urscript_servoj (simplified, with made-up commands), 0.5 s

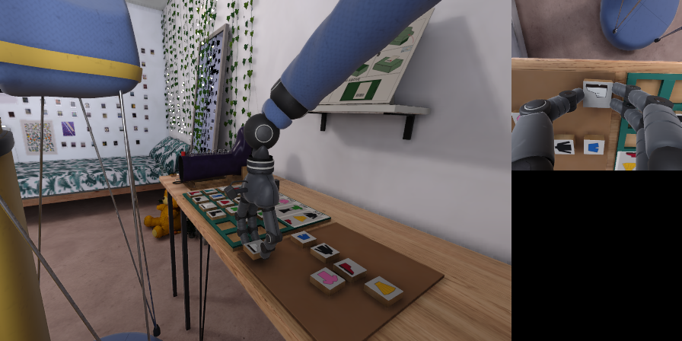R joints 69 67 -122 133 -52 -40 66, 335 -359 784, 1 0 -100, 21 98 0, 44, tips 0 -32 176, 15 34 178, -15 34 178. Torso joints 851. Camera -17 -719 1083, 66 71 -23, 74 -68 4
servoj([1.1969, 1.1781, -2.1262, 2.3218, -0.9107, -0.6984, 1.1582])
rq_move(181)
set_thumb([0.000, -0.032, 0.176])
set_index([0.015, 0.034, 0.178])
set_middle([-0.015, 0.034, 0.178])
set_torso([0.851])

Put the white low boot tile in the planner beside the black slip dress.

servoj([1.2348, 0.9601, -2.0785, 2.3864, -1.1257, -0.6962, 1.5211])
rq_move(206)
set_thumb([0.000, -0.011, 0.169])
set_index([0.015, 0.017, 0.174])
set_middle([-0.015, 0.016, 0.173])
